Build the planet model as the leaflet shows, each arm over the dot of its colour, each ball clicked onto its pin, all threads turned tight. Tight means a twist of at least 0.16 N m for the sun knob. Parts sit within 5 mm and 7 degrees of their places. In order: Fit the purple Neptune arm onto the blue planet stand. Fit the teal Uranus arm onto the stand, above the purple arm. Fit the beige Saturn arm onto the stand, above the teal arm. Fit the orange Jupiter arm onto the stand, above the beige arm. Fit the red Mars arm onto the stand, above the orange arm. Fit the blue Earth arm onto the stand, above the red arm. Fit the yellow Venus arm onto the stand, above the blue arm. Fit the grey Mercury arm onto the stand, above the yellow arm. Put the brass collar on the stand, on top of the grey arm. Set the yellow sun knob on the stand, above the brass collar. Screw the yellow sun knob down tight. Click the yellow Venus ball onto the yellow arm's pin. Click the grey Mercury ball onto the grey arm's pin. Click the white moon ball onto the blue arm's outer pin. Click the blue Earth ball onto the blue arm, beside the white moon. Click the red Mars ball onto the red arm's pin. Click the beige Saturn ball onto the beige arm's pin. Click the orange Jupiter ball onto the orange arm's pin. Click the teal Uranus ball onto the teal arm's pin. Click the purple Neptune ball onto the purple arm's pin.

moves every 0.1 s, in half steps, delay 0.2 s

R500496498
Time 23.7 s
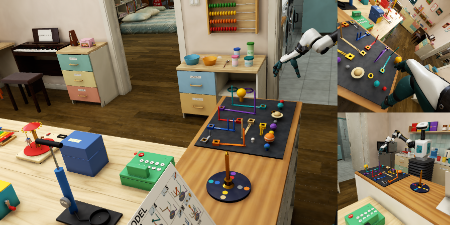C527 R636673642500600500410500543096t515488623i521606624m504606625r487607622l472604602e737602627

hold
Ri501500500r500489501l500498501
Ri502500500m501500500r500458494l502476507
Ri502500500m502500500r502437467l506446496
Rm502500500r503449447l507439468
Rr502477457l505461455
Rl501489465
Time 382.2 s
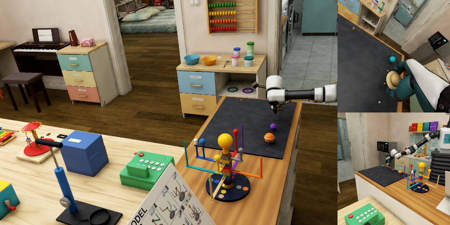C527 R617706616501600504553496585032t515521623i523572625m506565625r490541557l479541552e669656544

R428432403498446500500
R425440401498444500500i499495499
R421446396500442500500
R419452396500440500500
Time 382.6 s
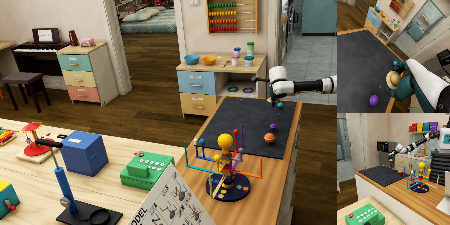C527 R607689601500600505525495597030t515522623i524571625m506564624r490543556l478542551e676650549

R418458393500440500500
R418460393502440498500
R418462393502440500500t501511498m499494498
R418462393502438500500t501509499i499496500
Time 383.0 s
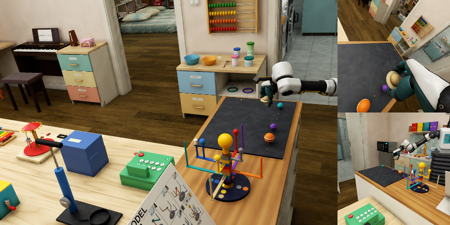C527 R593677581498600505484495599030t515522623i524571625m507564624r490543556l478542551e672655545

R420466394504438501500t501511498
R422470394504440501500t500507500i499497500m500495499
R422472392502440500500
R422472392502438502500
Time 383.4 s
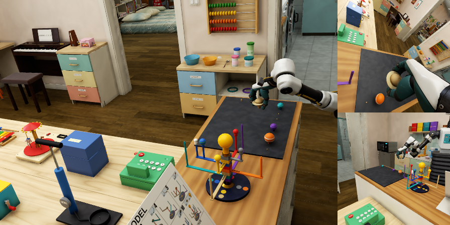C527 R577668557496600505440493580031t515522623i524572625m506564624r490543556l478542551e653670525

R422472392502438502500
R424476393502438502500t500510498i500496499
R424478391502438502500t500509498
R426480391502438502500t500510498
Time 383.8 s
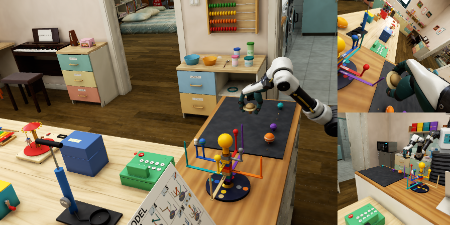C527 R562662536493600503413493548033t515520624i523572625m506565625r490543556l478542551e636673507

R426480393500438502500t500511498i499495499m500493497
R426484393500438502500t500509499i499496500m500494498
R424486393500438502500t501510499
R424488393500438502500t501512498i500495499m500493498
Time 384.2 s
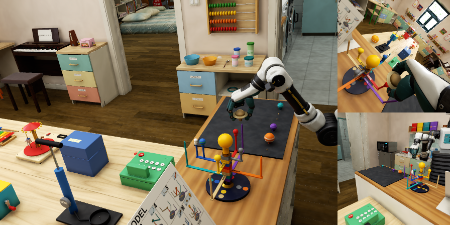C527 R548657515492600500400492506031t515522624i524572625m506564625r490543556l478542551e622668492

R424492393498438502500t501513498i500494499
R424496393498438502500
R424500393497438504500
R426504393497440504500
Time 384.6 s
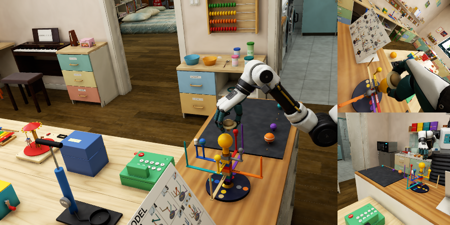C527 R535655496492600497406492467031t515522624i524571625m506564625r490543556l478542551e614661484

R430514404498446502500
R438524415498452502500
R452538438498464502500
R468548462498478502500
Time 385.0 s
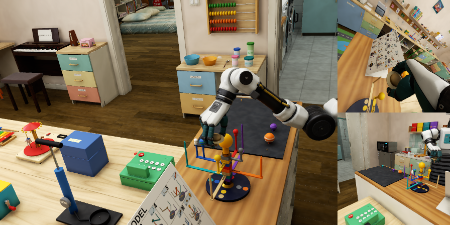C527 R521655475493600493428490431031t515522624i524572625m506564625r490543556l478542551e604647477

R481560482500490502500
R489566494
R494558499500500500500t500507499i499496499m500495498
R494538499
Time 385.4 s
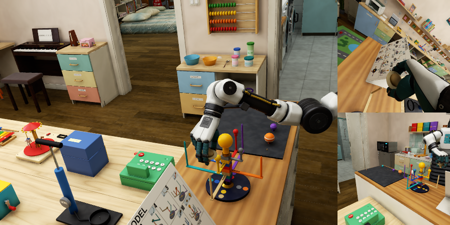C527 R514665466494599491442489419031t515522624i524572625m506564625r490543556l478542551e602642475

hold
R494508497i499497500m500495499
hold
hold
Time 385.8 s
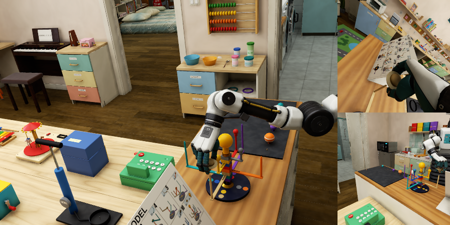C527 R514672466494599491442489419031t515521624i524571625m506564624r490543556l478542551e602644475

hold
R494504499
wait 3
R494506499498500498500
R494510499497500495500
R494516501497500495500
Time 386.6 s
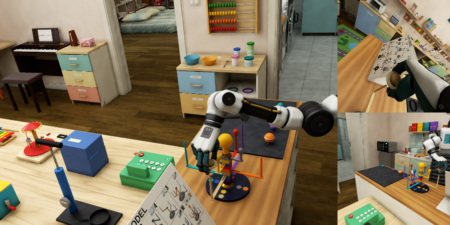C527 R515672466494599491442489419032t515521624i523572625m506565625r490543556l478542551e602644475

R494522501497502495500
R494526499499502496500
R494528497
R494522497
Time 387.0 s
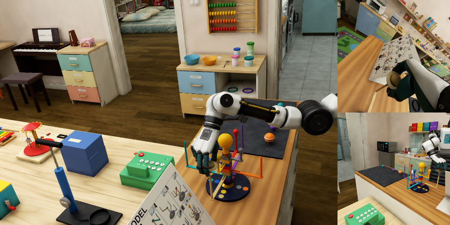C527 R515675466497599489442489419032t515521624i523572625m506565625r490543556l478542551e602643476

R494518497
R494510499
hold
hold
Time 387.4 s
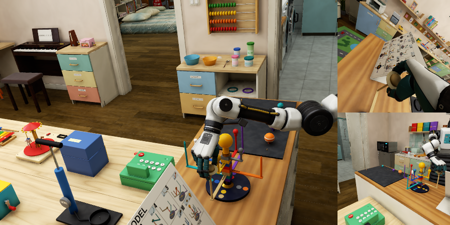C527 R515679466497599489442490420032t515521624i523572625m506565625r490543556l478542551e602644476

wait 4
Rt500504500i500498500m500497500
Rt501500500i500499500m500499500
Rt500498500i500502500m500502500
Rt500496500i500504500m500504499
Rt500490500i500511500m500517499r500499502l500499501
Rt500487500i500513500m500520500r500497503l501497503
Rt500493500i500508500m500514500r500498506l500498505
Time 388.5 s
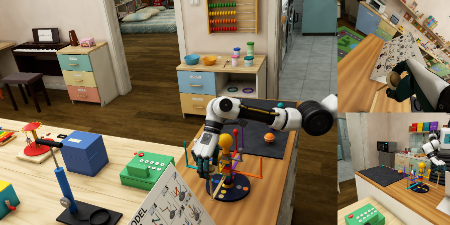C527 R515679466497599489442490420039t515517624i524575625m506568625r490543556l478542551e602644476

Ri500502500r500499504
Rr500500503l500500502
Rr500500502l501500502
R494498497502500498500r500500502
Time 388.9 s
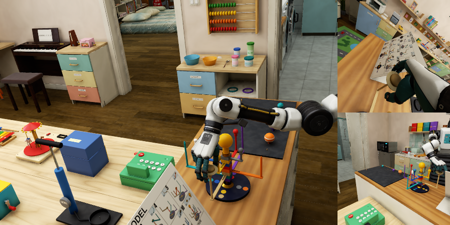C527 R515679466497599489442490420061t515509624i524585625m506585625r490540562l478539556e602644476

R494490497506500499500r500500502
R492480497509500498500r500500502l500500502
R492474497511500496500r500500502
R492474499511502496500r500500502l500500502
